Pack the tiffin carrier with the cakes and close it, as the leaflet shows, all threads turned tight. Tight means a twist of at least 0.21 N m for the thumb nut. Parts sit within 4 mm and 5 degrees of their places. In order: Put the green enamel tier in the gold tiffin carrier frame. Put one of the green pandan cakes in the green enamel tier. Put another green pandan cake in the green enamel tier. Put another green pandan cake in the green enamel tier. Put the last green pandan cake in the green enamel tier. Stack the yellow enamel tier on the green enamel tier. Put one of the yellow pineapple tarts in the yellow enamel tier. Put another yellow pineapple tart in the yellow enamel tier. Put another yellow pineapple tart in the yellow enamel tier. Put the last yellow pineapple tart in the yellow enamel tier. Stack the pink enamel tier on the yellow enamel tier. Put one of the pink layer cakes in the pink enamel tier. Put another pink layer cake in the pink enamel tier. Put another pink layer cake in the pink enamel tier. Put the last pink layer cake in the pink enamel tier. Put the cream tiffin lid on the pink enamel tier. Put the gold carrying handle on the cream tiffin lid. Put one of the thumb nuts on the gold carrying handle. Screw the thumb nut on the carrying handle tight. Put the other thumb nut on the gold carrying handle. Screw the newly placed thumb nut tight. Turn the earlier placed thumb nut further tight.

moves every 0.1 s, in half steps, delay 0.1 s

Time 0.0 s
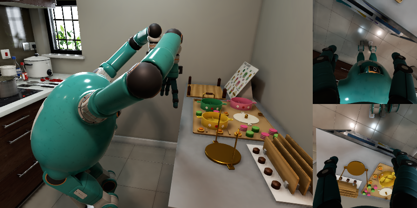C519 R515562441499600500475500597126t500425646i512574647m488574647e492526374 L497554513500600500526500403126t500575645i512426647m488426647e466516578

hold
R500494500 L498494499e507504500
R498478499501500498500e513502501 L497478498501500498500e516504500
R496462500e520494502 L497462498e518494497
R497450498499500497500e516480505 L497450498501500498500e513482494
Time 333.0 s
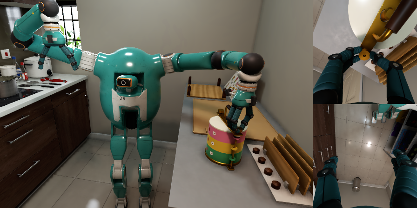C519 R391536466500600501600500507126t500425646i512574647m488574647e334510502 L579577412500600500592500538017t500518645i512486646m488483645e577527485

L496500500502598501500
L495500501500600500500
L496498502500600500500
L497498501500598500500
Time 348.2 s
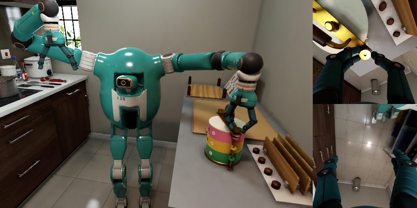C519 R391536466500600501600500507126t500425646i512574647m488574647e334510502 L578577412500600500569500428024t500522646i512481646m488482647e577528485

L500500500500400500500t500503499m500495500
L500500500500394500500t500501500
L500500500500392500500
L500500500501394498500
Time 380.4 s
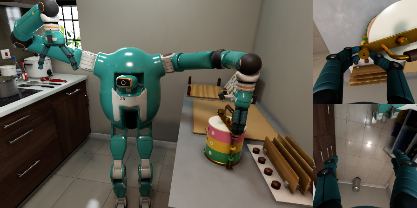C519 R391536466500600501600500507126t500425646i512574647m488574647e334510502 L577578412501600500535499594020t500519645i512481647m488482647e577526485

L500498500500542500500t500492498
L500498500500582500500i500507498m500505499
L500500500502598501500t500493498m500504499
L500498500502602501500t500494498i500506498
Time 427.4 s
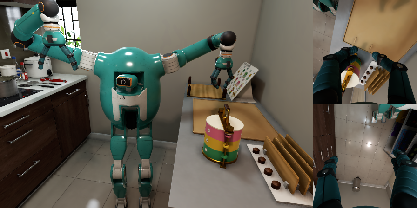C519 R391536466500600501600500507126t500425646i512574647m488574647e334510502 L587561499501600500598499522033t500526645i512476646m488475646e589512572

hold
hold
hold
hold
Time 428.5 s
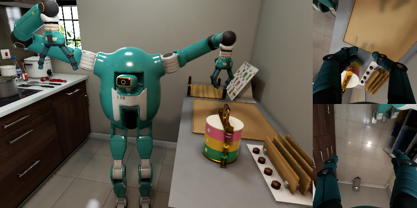C519 R391536466500600501600500507126t500425646i512574647m488574647e334510502 L587561498501600500598499522033t500526645i512476646m488475646e589512572

done
